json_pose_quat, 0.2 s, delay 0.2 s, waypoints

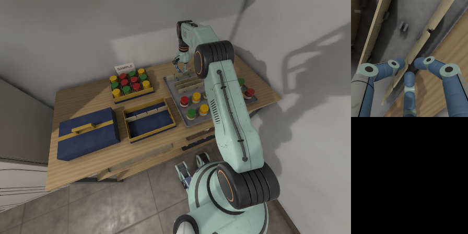R 640 -120 873, -1 0 -100, 100 -2 -1, 18, tips 0 -17 147, 15 9 146, -14 8 147. Base. Camera 37 185 1433, 44 -19 -88, -39 -92 0
{"arm": {"position": [0.640, -0.120, 0.873], "rotation": [0.002, -0.713, -0.701, 0.004], "gripper": 0.018, "thumb": [0.000, -0.017, 0.147], "index": [0.015, 0.009, 0.146], "middle": [-0.014, 0.008, 0.147]}, "base": [0.000, 0.000, 0.000]}

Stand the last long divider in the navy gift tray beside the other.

{"arm": {"position": [0.640, -0.119, 0.864], "rotation": [0.002, -0.713, -0.701, 0.003], "gripper": 0.004, "thumb": [0.000, -0.009, 0.147], "index": [0.009, 0.005, 0.147], "middle": [-0.007, 0.004, 0.147]}}
